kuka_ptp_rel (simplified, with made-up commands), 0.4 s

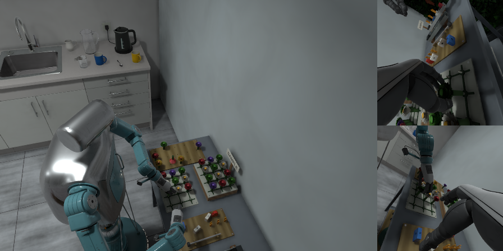R joints 28 49 -29 105 94 -66 -53, 413 -186 193, 5 25 -97, 19 95 26, 96, tips 15 -12 123, 21 106 124, 4 106 125. L joints 30 27 -72 115 -4 -74 30, 383 56 78, 27 24 -93, -75 66 -4, 38, tips 15 -19 125, 22 -73 125, 4 -73 125. Torso joints 427. Base. Camera 343 -749 1424, 11 70 -70, 99 -9 6

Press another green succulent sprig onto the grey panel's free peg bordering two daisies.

L: PTP_REL {A1 -0.52, A2 -0.10, A3 -0.23, A4 -1.37, A5 -0.72, A6 1.40, A7 0.34}
L: GRIP(23.4)
